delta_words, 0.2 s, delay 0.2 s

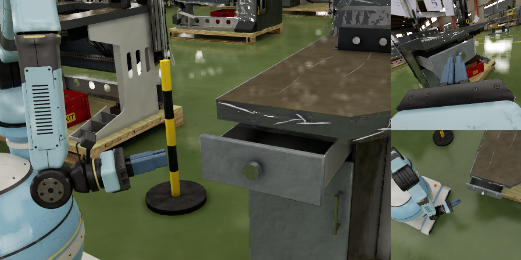R -96 399 864, 97 -11 20, 21 5 -98, 6. Camera 1273, -2 37 93, 100 6 0

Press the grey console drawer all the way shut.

R right 76 down 50 away 34 ccw 8 tipright 6 close 6
